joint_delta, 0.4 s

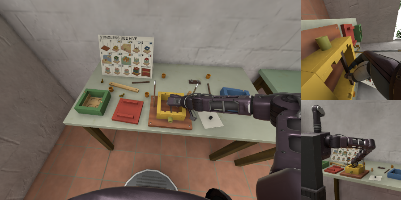R joints 81 43 -121 96 11 -6 21, 535 -85 85, 60 3 -80, 1 100 5, 3, tips 12 29 105, 13 52 106, 6 37 57, -8 35 50, -18 34 46. Torso joints 750. Base. Camera 125 4 643, 60 5 -80, 8 -100 0

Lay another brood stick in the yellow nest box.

R503501498503501499500508t500494499i499503499m500501503r500499503l500499503 B500500500
